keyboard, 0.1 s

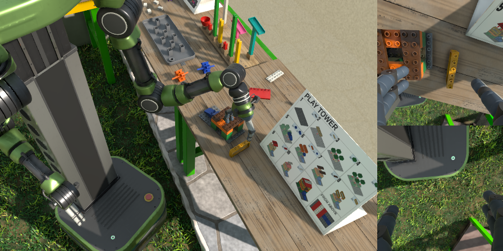R -485 1328 605, 0 100 0, 80 0 -60, 126, tips 0 -75 146, 12 74 147, -12 74 147. L 195 1070 829, 0 100 0, 59 0 -81, 97, tips 0 58 146, 12 -56 147, -12 -57 146. Base. Camera 1942, 0 79 62, 100 0 0

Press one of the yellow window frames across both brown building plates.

L> d2 f5 s5 x17
